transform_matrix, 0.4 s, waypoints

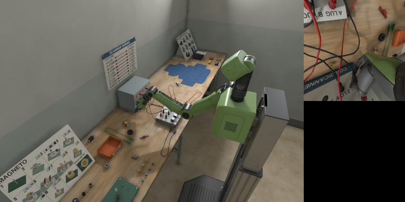R 718 -223 98, 71 -54 -45, 5 67 -74, 1, tips 18 35 106, 21 57 109, 6 45 63, -10 43 55. Base. Camera 115 859 1059, 33 -72 -61, -91 -40 -1
matrix: -0.699 0.047 0.714 0.718 -0.505 0.674 -0.539 -0.223 -0.507 -0.737 -0.447 0.098; gripper: 0.001; thumb: 0.018 0.035 0.106; index: 0.021 0.057 0.109; middle: 0.006 0.045 0.063; ring: -0.010 0.043 0.055
base: 0.000 0.000 0.000

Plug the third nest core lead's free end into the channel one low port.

matrix: -0.698 0.046 0.715 0.719 -0.505 0.676 -0.537 -0.223 -0.507 -0.736 -0.448 0.098; gripper: 0.000; thumb: 0.020 0.044 0.102; index: 0.020 0.047 0.103; ring: -0.010 0.043 0.056
